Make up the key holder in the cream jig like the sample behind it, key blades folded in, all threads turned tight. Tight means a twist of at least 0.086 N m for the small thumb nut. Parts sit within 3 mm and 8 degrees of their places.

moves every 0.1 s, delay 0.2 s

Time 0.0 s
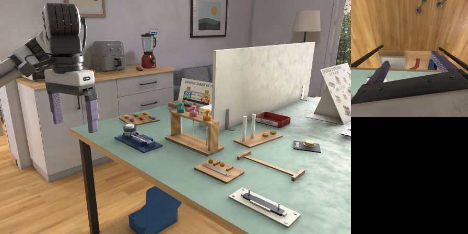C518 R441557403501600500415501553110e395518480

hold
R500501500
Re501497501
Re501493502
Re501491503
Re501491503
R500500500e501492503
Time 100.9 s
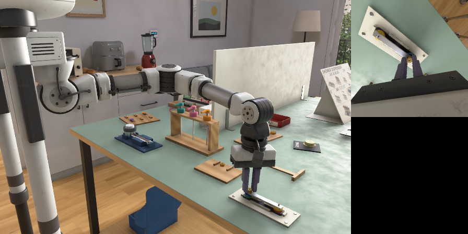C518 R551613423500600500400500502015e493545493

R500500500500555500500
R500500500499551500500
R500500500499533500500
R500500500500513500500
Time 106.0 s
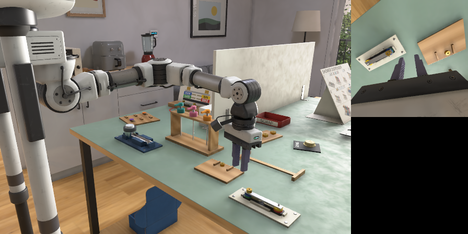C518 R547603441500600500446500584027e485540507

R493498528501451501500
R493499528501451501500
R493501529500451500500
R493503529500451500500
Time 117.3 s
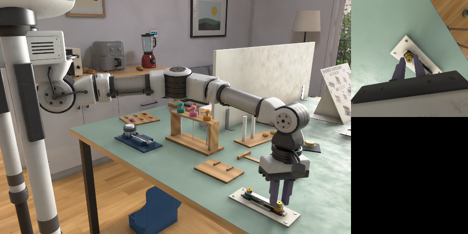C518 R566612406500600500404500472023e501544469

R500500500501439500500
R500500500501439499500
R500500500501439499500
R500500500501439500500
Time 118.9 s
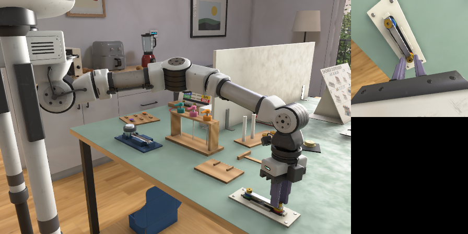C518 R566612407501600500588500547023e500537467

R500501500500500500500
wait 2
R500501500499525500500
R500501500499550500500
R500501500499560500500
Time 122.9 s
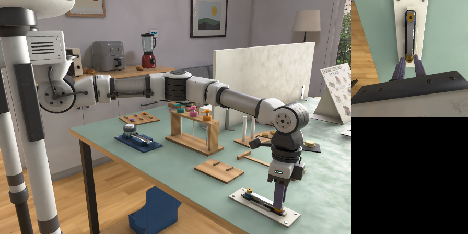C518 R566612406500600500547500588023e501547469

R500500500500438500500
R500500500501438500500
R500500500501439500500
R500500500501439499500
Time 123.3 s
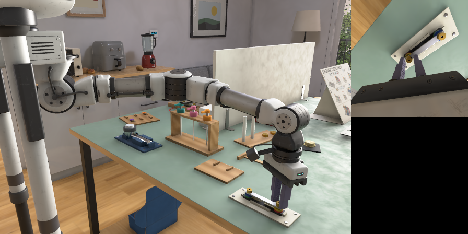C518 R566612406500600500461500592023e501546469

R500500500501439499500
R500500500501439500500
R500500500500439500500
R500500500500439500500
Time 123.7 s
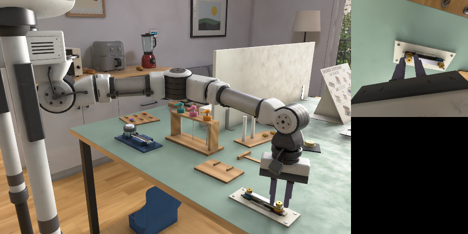C518 R566612407500600500404500527023e501545469

R500500500501439499500
R500500500501439500500
R499500500501439500500
R500500500501439500500
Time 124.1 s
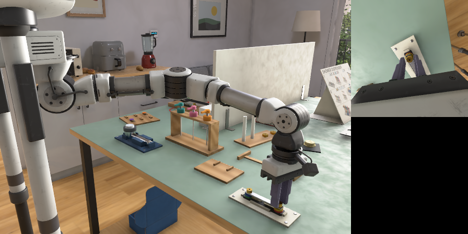C518 R566612407500600500419500442023e501544469

R500500500501439499500
R500500500501439499500
R500500500501438500500
R500500499501438500500
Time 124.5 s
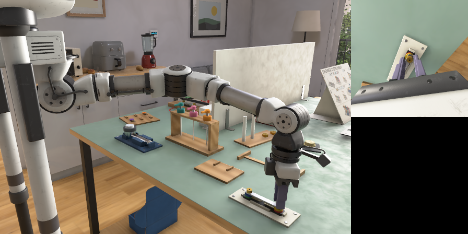C518 R566612406500600500494500400023e501543469

R500500500501439500500
R500500500501439499500
R500500500501439499500
R500500500501439500500
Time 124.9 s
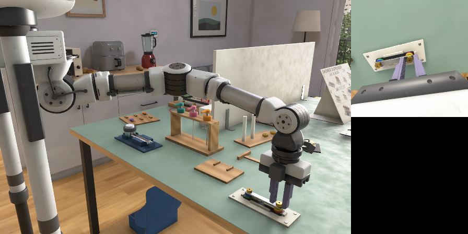C518 R566612406500600500574500433023e501541468

R500500500500439500500
R500500500500443500477
R500500500501464500500
R500500500501486500500
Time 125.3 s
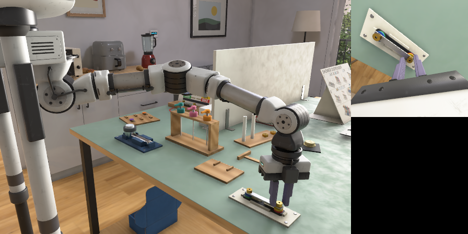C518 R566612406500600500599500516023e501539468

hold
hold
hold
hold
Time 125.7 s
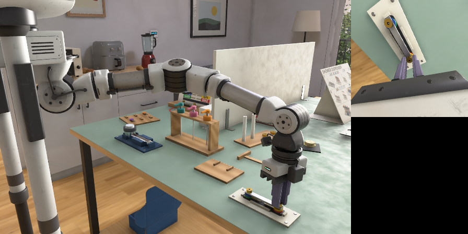C518 R566612406500600500588500547015e501538467

hold
R500500500499525500500
R500500500499550500500
R500500500499560500500
R500500500499561500500
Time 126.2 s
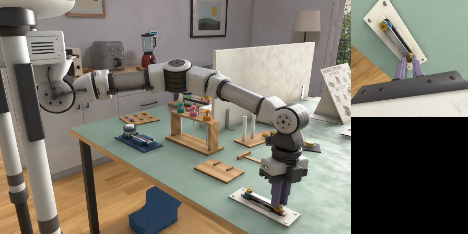C518 R566612406500600500597500525015e501539467

R500500500499561500500
R500500500499561500500
R500500500499561500500
R500500500499562500500
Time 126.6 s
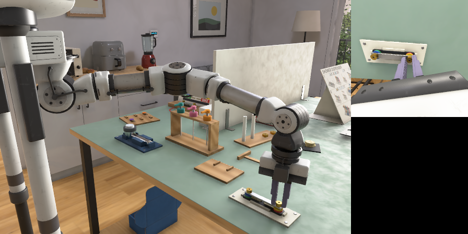C518 R566612406500600500580500440015e501541468

R500500500499562500500
R500500500499561500500
R500500500499561501500
R500500500499561501500
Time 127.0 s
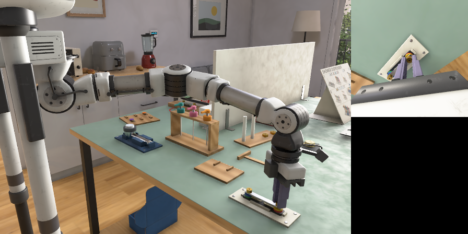C518 R566612406500600500503500400015e501543469

R499500500499561500500
R499500500499561500500
R500500500499561500500
R500500500500562501500
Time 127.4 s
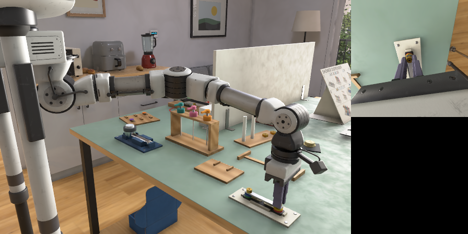C518 R566612406500600500424500435015e501544469

R500499500500562501500
R500499500499561500500
R499499500499561500500
R499500500499561501500
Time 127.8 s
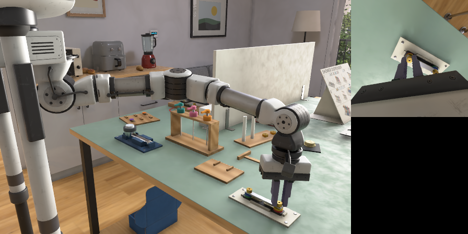C518 R566612406500600500402500519015e501545469

R500500500500561501500
R500500500500561501500
R499500500499562501500
R499500500499562501500
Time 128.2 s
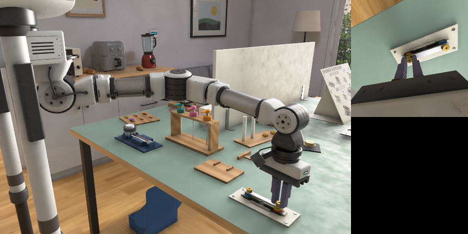C518 R566612406500600500453500588015e501546469

R500500500499561500500
R500499500500557500510
R500499500500536500508
R500499500500514500500
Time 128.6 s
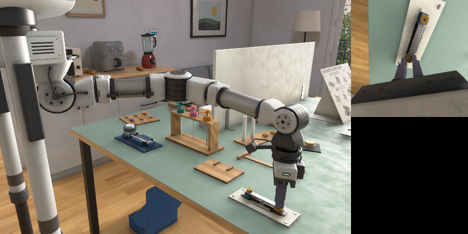C518 R566612406500600500539500592015e501547469

R500500500
hold
hold
hold
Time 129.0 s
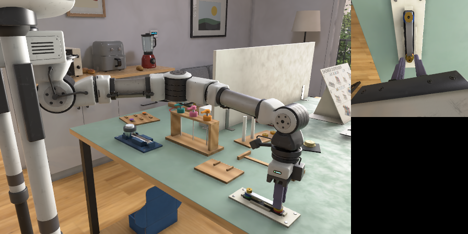C518 R566612406500600500559500581023e501547469

hold
R500500500500475500500
R500500500501450500500
R500500500501440500500
R500500500501439500500
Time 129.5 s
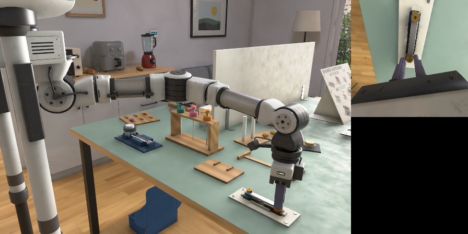C518 R566612406500600500537500593023e501547469

R500500500500438500500
R500500500500439499500
R500500500501439499500
R500500500501439500500
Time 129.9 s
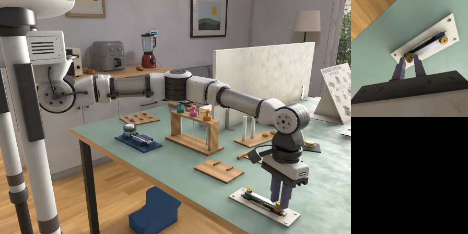C518 R566612406500600500451500587023e501546469

R500500500501439500500
R500500500501438500500
R500500500500438500500
R500500500500439500500
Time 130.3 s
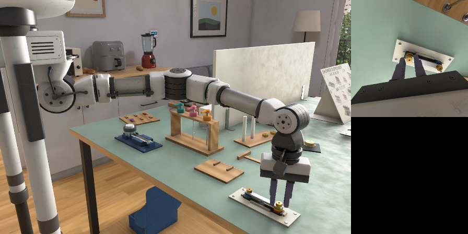C518 R566612406500600500401500517023e501545469

R500500500501439500500
R500499500501439500500
R500500500501439499500
R500500500501439499500
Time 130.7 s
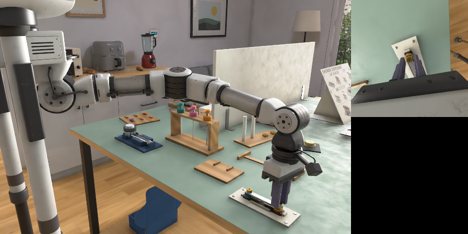C518 R566612406499600500426500433023e501544469

R500500500501439500500
R500500500501439500500
R500500500501438500500
R500500500501438500500
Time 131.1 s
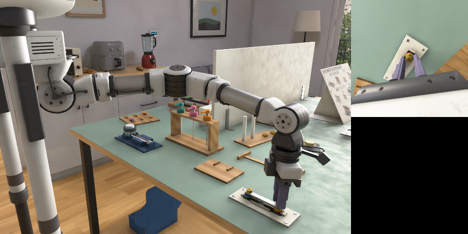C518 R566612406500600500505500400023e501543469

R500500500501439500500
R500500500501439499500
R500500500501439499500
R500500500501439500500
